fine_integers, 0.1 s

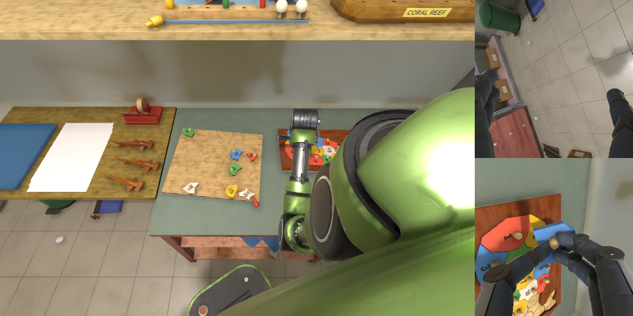R 460 -551 122, 54 -48 -70, 62 -34 71, 3, tips 0 -11 145, 12 12 147, -12 5 146. L 189 526 2, 59 14 -80, -72 -36 -60, 126, tips 0 75 145, 12 -74 147, -12 -74 147. Base. Head -32 56. Camera 92 -38 819, 47 -30 -83, -53 -85 0
46037,-55088,12160,20753,11386,3383,317,0,-1141,14501,1151,1225,14665,-1152,547,14596,18858,52566,227,-21813,14253,-6092,12610,0,7518,14543,1151,-7408,14653,-1151,-7408,14653,0,0,0,-5571,9767

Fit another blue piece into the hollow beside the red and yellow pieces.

44044,-58377,12006,23873,4982,4876,0,0,-943,14438,1151,985,14579,-1151,617,14589,18832,52573,229,-21820,14252,-6089,12610,0,7520,14542,1152,-7410,14652,-1151,-7410,14652,3,4,0,-5569,9767
